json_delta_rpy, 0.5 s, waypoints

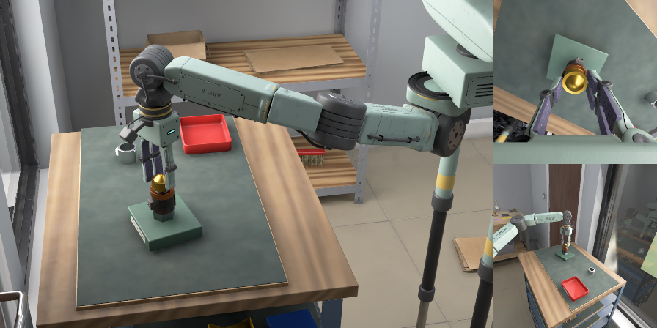R 832 29 145, -1 0 -100, 56 -83 0, 41. Camera 908 1345 985, -16 -83 -53, -98 19 0

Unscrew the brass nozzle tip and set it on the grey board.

{"arm": {"position": {"x": 0.5, "y": 1.0, "z": 2.3}, "rotation": {"roll": 0.0, "pitch": -0.3, "yaw": 63.7}, "grip": 0.26}}
